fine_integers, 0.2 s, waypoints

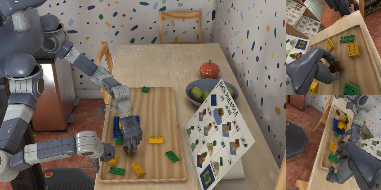R 341 -341 829, 0 0 -100, 26 97 0, 20, tips 17 23 106, 17 72 107, 6 43 74, -10 40 66, -22 39 59. L 442 -175 770, 0 0 -100, -40 92 0, 27, tips 16 -25 124, 24 -68 125, 6 -67 125, -10 -40 65, -22 -39 59. Base. Camera 512 -1270 1734, 0 84 -54, 100 -1 -2
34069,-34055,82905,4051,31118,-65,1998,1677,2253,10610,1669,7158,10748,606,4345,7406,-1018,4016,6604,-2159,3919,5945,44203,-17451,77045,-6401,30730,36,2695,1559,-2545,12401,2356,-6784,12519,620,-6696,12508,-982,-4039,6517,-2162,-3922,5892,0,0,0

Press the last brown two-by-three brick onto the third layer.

34065,-34054,82913,4050,31118,-65,1986,1678,2309,10570,1657,7170,10752,605,4346,7417,-1021,4019,6618,-2135,3919,5947,44083,-16972,79423,-7201,30555,46,1082,1956,-6330,10750,2158,-4887,11817,516,-4709,11609,-983,-3987,6285,-2056,-3931,5644,-1,3,-4
